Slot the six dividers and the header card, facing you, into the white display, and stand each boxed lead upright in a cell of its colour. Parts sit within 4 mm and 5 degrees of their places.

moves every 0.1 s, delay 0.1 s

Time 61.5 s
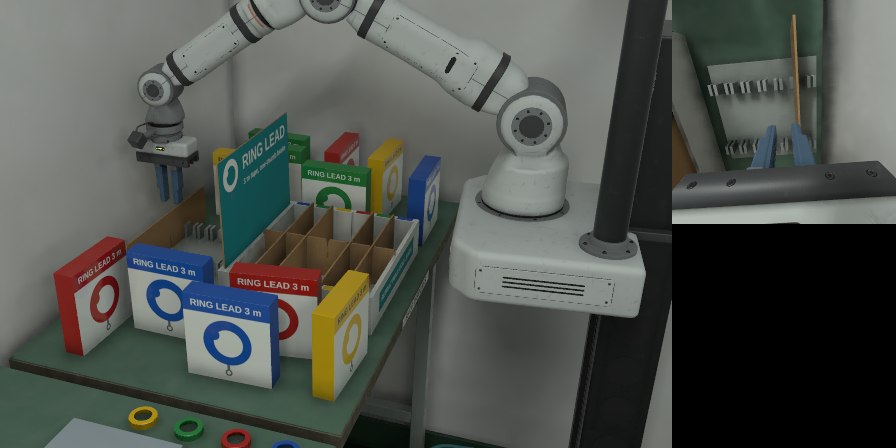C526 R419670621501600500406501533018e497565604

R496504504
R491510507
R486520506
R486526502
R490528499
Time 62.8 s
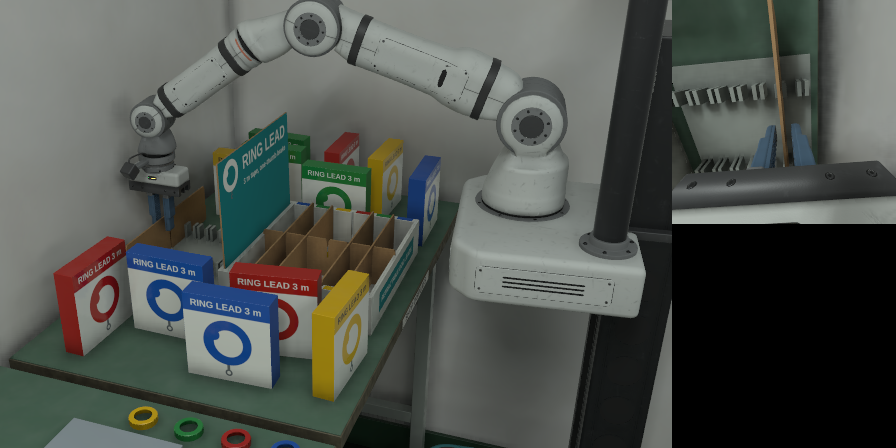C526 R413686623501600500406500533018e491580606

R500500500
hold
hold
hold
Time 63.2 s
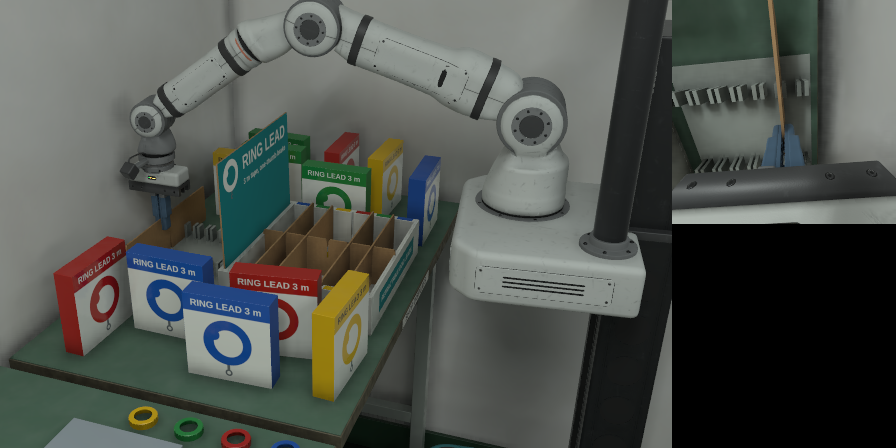C526 R413686623501600500406501533002e491580606

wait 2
R500492500
R500481500
R501463500
R502450499
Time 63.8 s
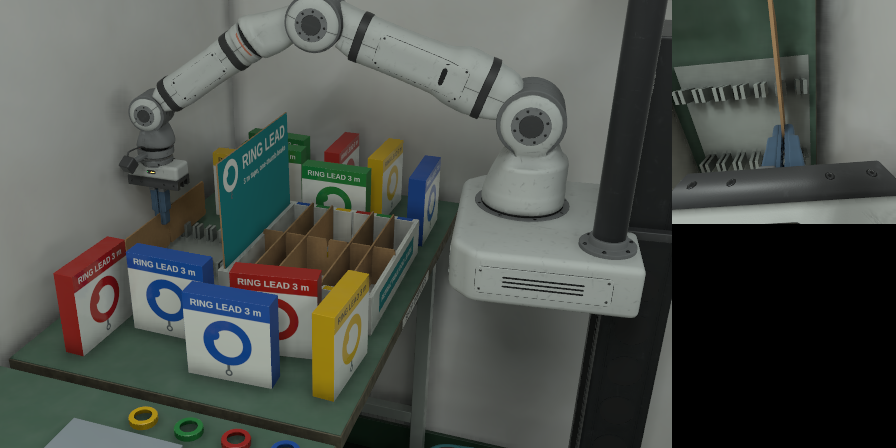C526 R413679623501600500406501533002e492576606

R507441498
R515441495
R526444492
R535447490
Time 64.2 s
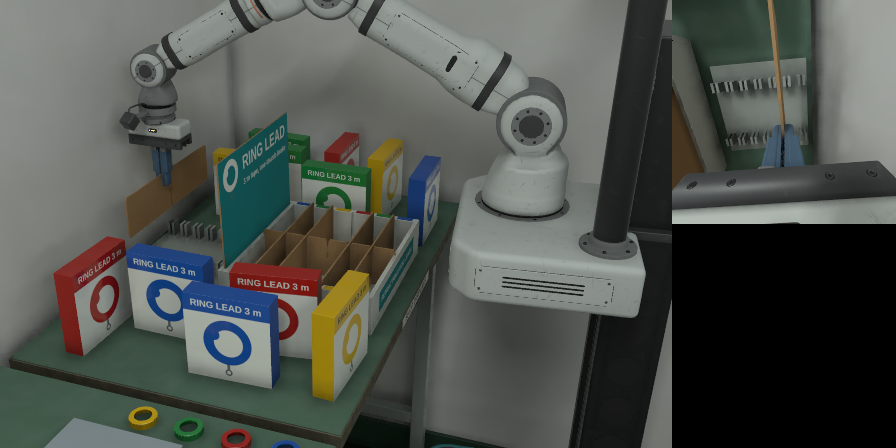C526 R417658622500600501406500533002e498564604

R541449488
R542449488
R542449488501500499500
R542449488
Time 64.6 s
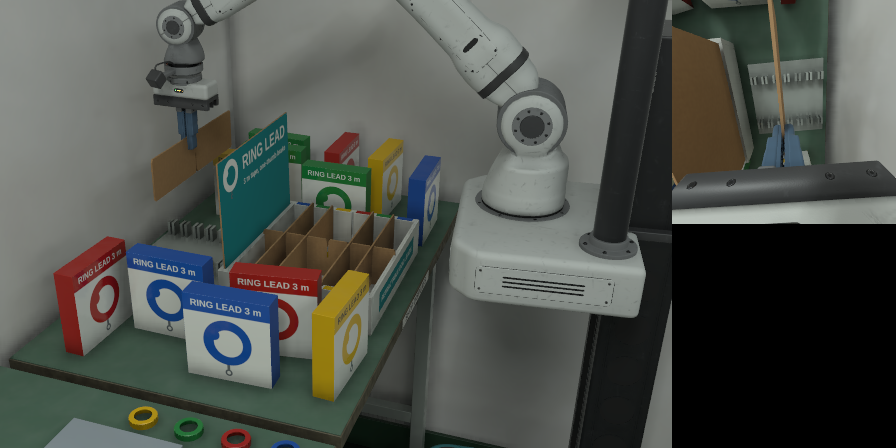C526 R435635616500600501406500533002e518539599

R542450487
R543452487
R546460486
R550471485
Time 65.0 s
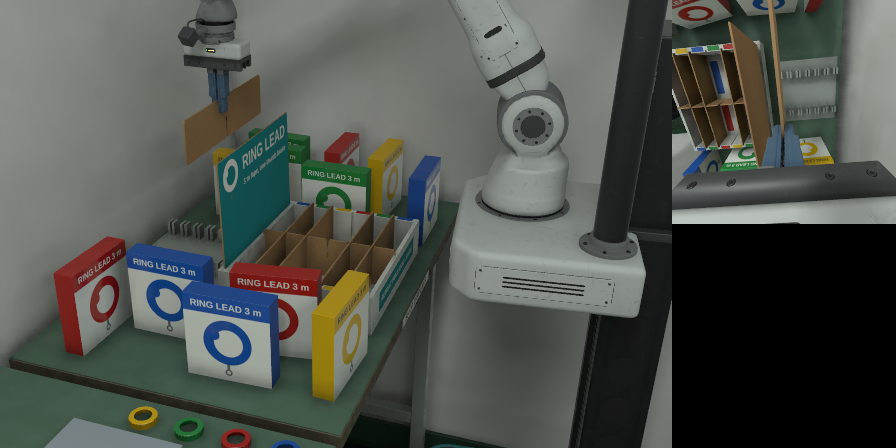C526 R452617610500600502406500533002e537525594

R553490484501500499500
R553507484
R546528486
R537543489
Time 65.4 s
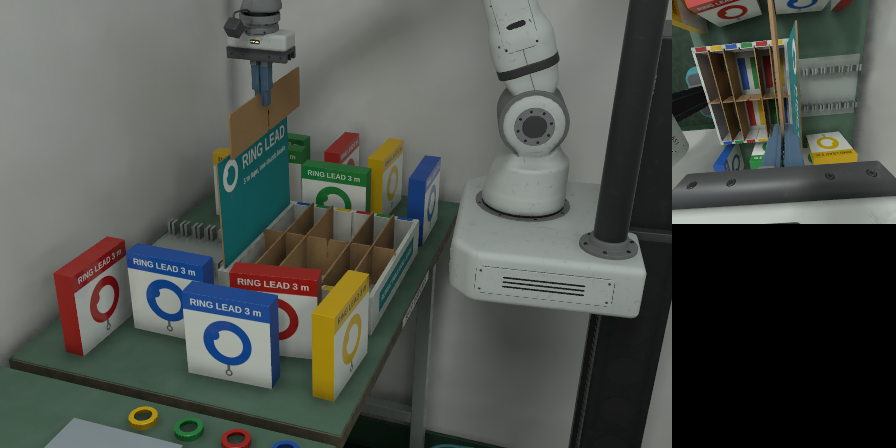C526 R472618602501600503406500533002e554518590

R530554491500500499500
R528558492
R528559492
R528559492
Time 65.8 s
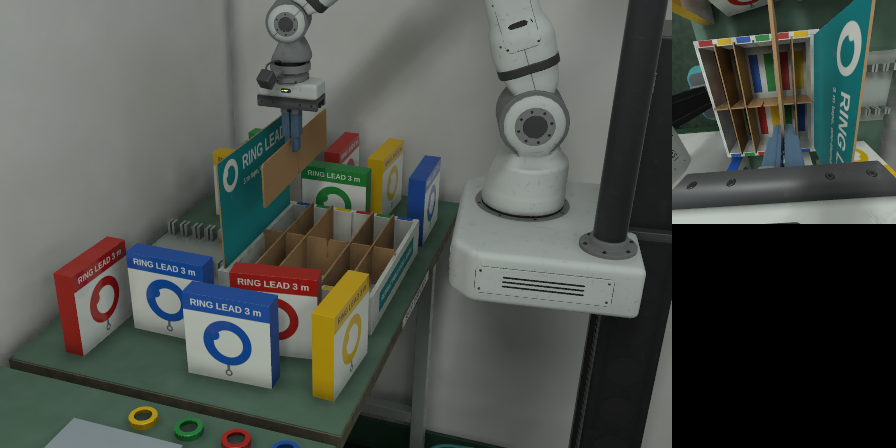C526 R483638599502600503406501533002e552519590

R526557492
R524553493
R519540494
R513526496
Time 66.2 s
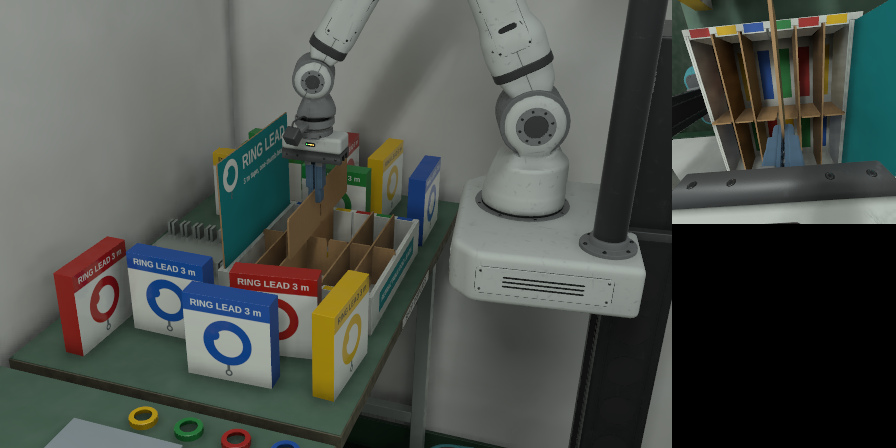C526 R494662595502600503406501533002e540524590

R506512498
hold
hold
hold
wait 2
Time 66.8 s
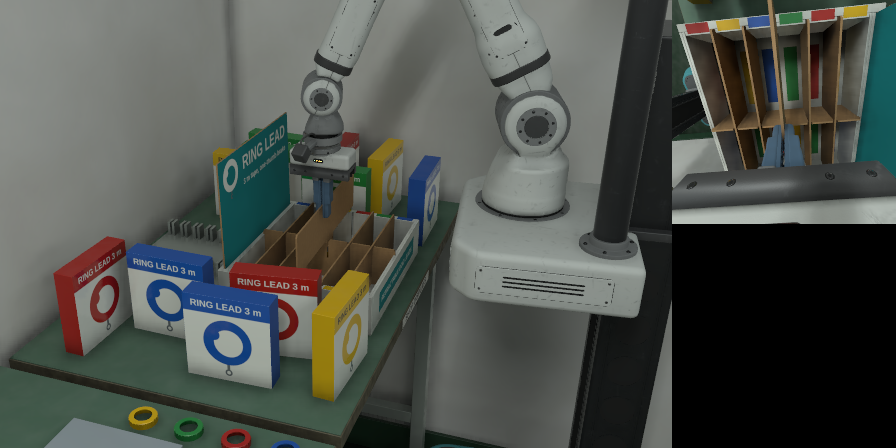C526 R495665594501600503406501533002e537525589

R500502501
R501504502
R501505502
R500505501
R500505500501500500500
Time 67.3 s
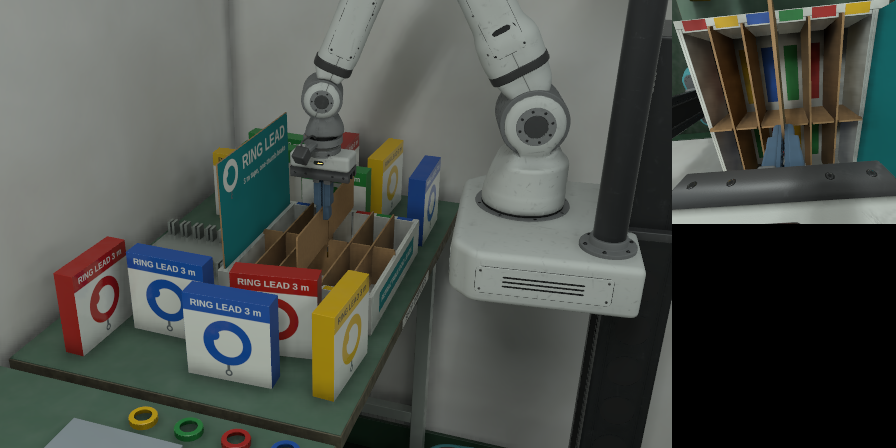C526 R495667595501600503406501533002e536526590

R500505500
R501505500
R501504500
R501504500
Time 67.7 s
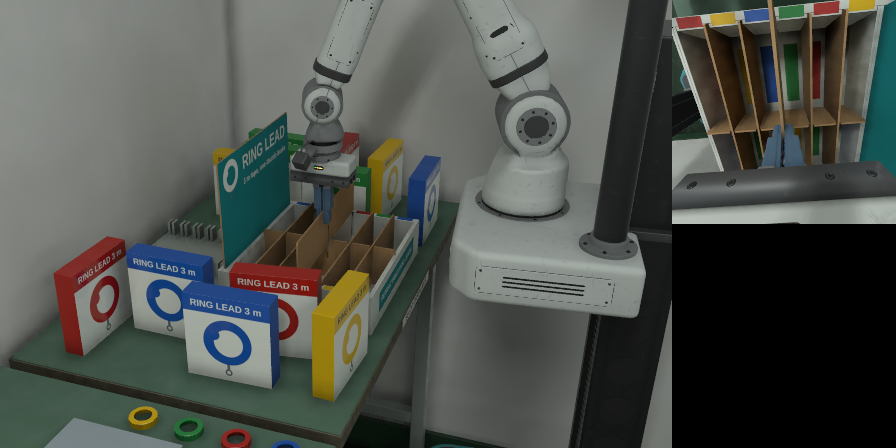C526 R495669595502600503406500533002e534527590

R500505500
R500505500
R500505500
hold
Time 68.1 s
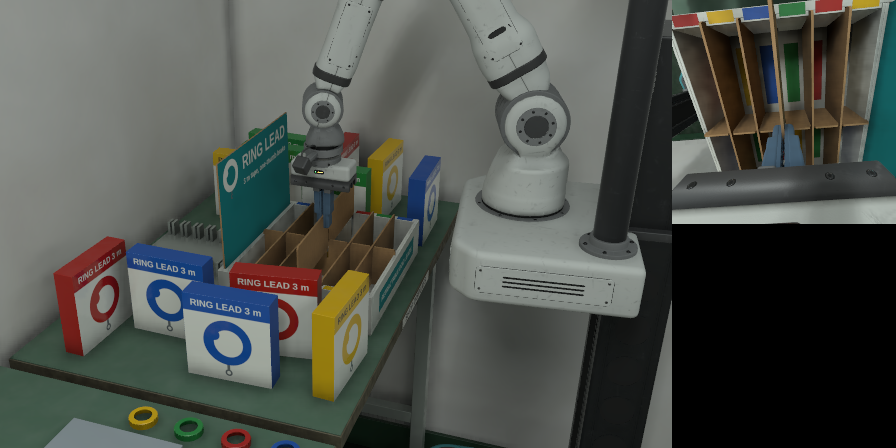C526 R495671595502600503406500533002e532528590

hold
hold
R500505500499500500500
R500512501498500500500
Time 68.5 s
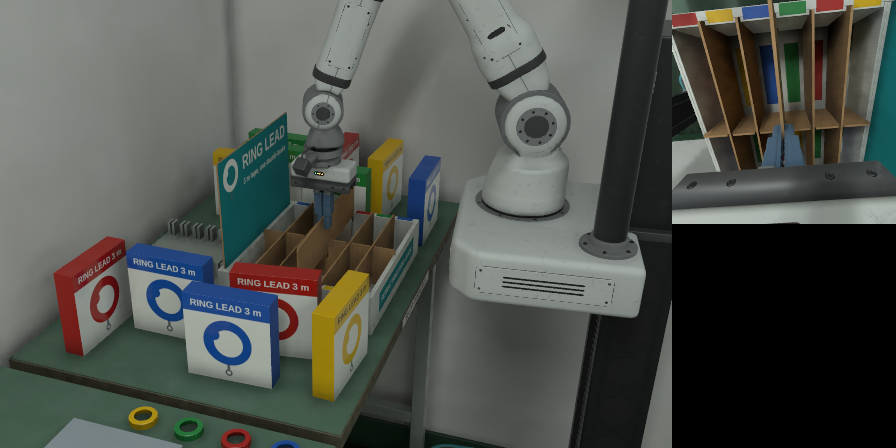C526 R495671595502600503406500533002e532528590

R500521501498500500500
R500527501498500501500
R500527500
R500522500
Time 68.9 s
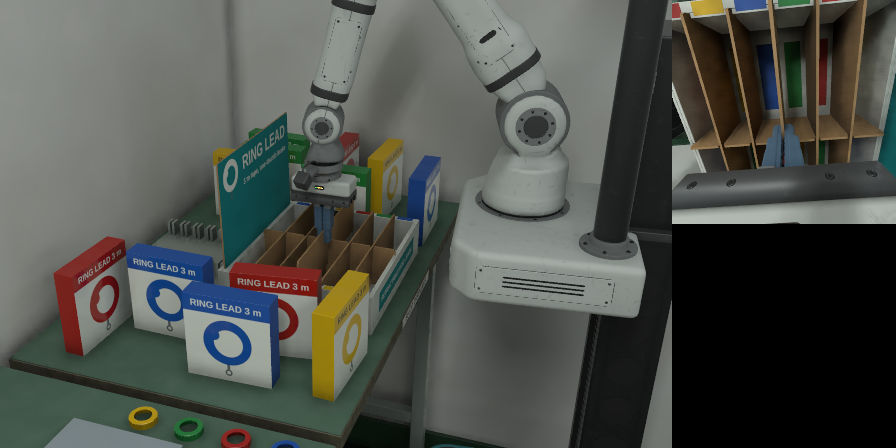C526 R495681595501600500406501533002e522534592

R500515500
R500509500500500500516
R500504500
hold
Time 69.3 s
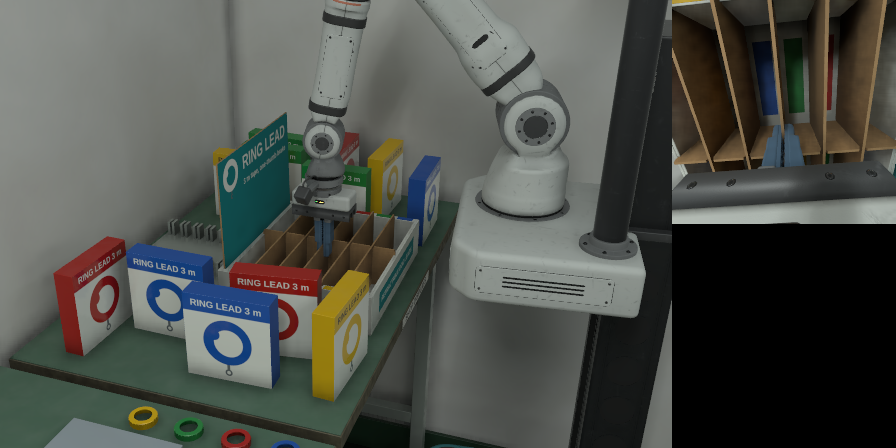C526 R495686595501600500406501533005e519537592

hold
hold
hold
R501494500
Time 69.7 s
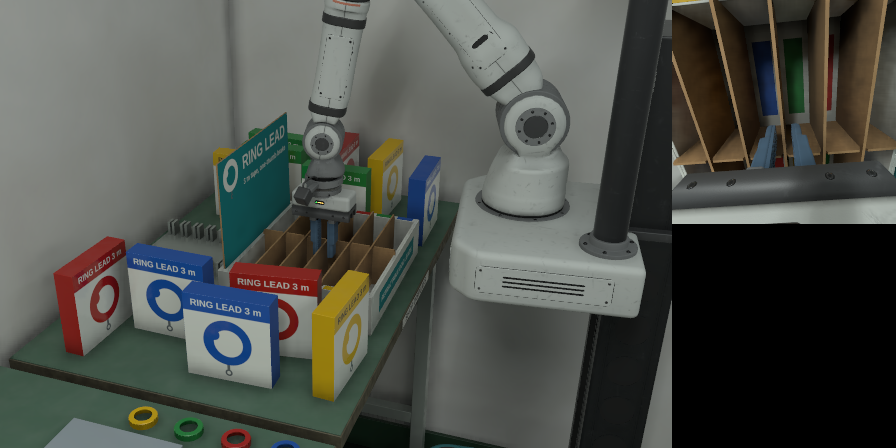C526 R495686595501600500406501533018e518538592

R501487500
R500474500
R500465498501500500536
R500462490503500499500
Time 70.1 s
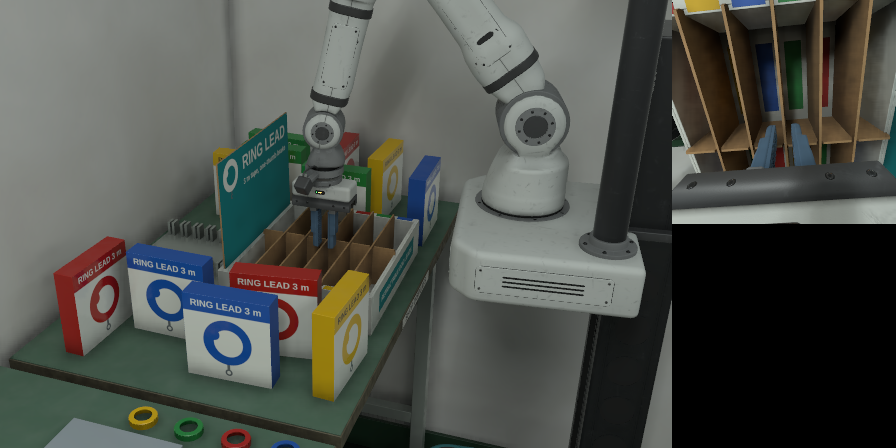C526 R495677595500600501406500533018e527531591

R502465479505500498500
R503472463508501497500
R504478449511501496500
R505483440514501496500
